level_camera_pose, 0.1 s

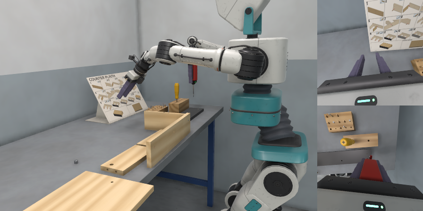R 221 218 1724, 1 100 0, 63 0 77, 42. L -205 244 1401, -58 76 28, 43 1 90, 44. Base. Camera 420, -1 21 98, 100 3 0
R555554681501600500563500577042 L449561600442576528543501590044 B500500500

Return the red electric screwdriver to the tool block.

R555554681500600500563500577032 L449561600441576528543501590044 B544500499
